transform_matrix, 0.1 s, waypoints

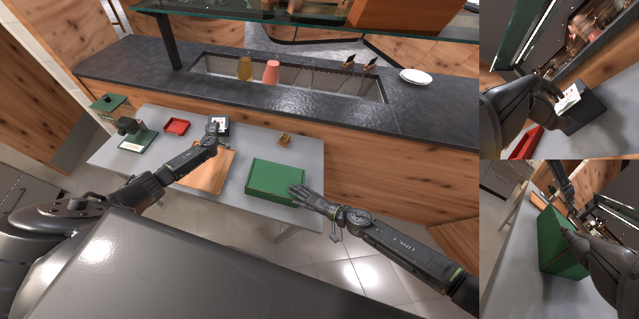R 407 -163 842, 20 28 -94, 40 85 34, 26, tips 47 87 62, 23 121 81, 3 131 81, -15 122 82, -33 103 71. L 657 314 887, 55 18 -82, -78 -26 -58, 36, tips 13 -15 105, 20 -63 106, 5 -64 105, -9 -34 55, -18 -33 50. Base. Head 17 56. Camera 121 21 1502, 53 17 -83, 30 -95 0
right matrix: -0.896 0.396 0.203 0.407 0.440 0.852 0.284 -0.163 -0.060 0.344 -0.937 0.842; gripper: 0.026; thumb: 0.047 0.087 0.062; index: 0.023 0.121 0.081; middle: 0.003 0.131 0.081; ring: -0.015 0.122 0.082; little: -0.033 0.103 0.071
left matrix: 0.317 -0.775 0.547 0.657 -0.949 -0.259 0.181 0.314 0.001 -0.576 -0.817 0.887; gripper: 0.036; thumb: 0.013 -0.015 0.105; index: 0.020 -0.063 0.106; middle: 0.005 -0.064 0.105; ring: -0.009 -0.034 0.055; little: -0.018 -0.033 0.050
base: 0.000 0.000 0.000
head: 0.305 0.974

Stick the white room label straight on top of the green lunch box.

right matrix: -0.896 0.400 0.192 0.407 0.441 0.854 0.278 -0.163 -0.052 0.334 -0.941 0.841; gripper: 0.025; thumb: 0.046 0.088 0.062; middle: 0.003 0.129 0.085; little: -0.033 0.103 0.072
left matrix: 0.323 -0.774 0.545 0.671 -0.946 -0.265 0.186 0.319 0.001 -0.576 -0.818 0.881; thumb: 0.013 -0.016 0.105; index: 0.020 -0.064 0.105; ring: -0.009 -0.034 0.056
head: 0.297 0.972
